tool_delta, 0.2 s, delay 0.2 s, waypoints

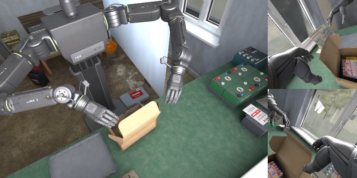R -140 561 340, 43 90 7, 75 -31 -58, 58, tips 12 4 104, 18 75 105, 3 74 105, -11 75 102, -23 73 92. L 112 594 458, -26 95 -18, 15 22 96, 58, tips 13 -4 104, 18 -74 105, 3 -74 105, -10 -75 102, -23 -77 91. Base. Camera 1616, -6 75 65, 100 8 0

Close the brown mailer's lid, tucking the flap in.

R429543529521518482499t501501500i500500500m501500500r500500500l500503498 L496471508507516473501t500500500i500500500m500500500r500500500l500500501 B500500500
